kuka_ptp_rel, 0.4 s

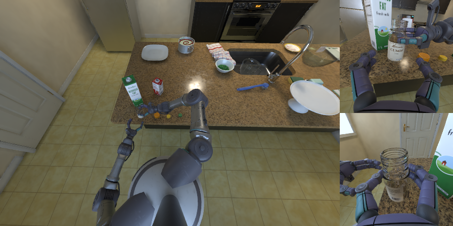R joints 95 55 43 92 66 -40 -72, 425 -161 988, 61 79 -10, 79 -61 1, 36, tips 0 -24 96, 8 23 97, -8 23 97. L joints 34 14 119 90 15 9 -69, 389 -105 969, 56 -83 -4, -83 -56 0, 66, tips 0 39 96, 8 -38 97, -8 -39 97. Torso joints 381. Camera 29 -46 1603, 36 -34 -87, -69 -72 0

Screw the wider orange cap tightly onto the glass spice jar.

R: PTP_REL {A1 -0.38, A2 -0.22, A3 0.06, A4 -0.39, A5 0.03, A6 -0.25, A7 -0.04}
R: GRIP(21.4)
L: GRIP(66.2)
